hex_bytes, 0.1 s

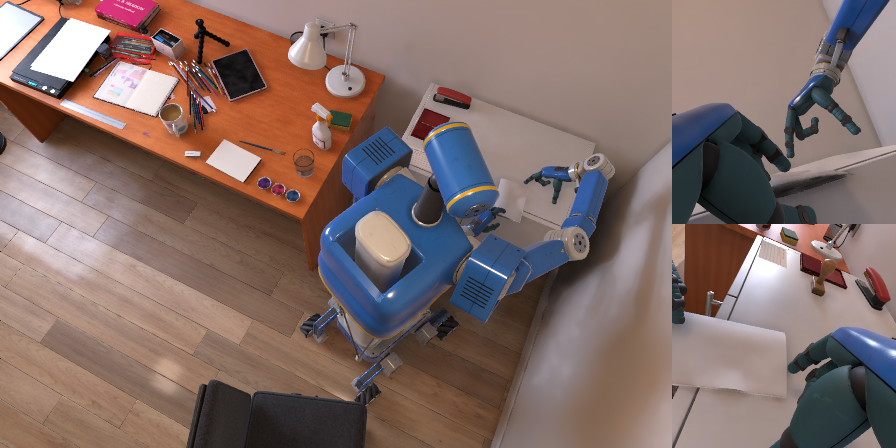R 720 1545 830, -16 96 -24, -70 6 71, 72, tips 15 -12 123, 16 106 123, 6 44 74. L 574 1583 741, 80 50 32, -24 77 -59, 24, tips 15 -20 124, 15 -74 125, 6 -44 74. Base. Camera 2389, -1 91 41, 100 1 0

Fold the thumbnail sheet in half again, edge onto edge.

81280B8457D185B8A73EE8008008008008008008008008007F17C984C800800800BF7800800800800800800800800800800800800
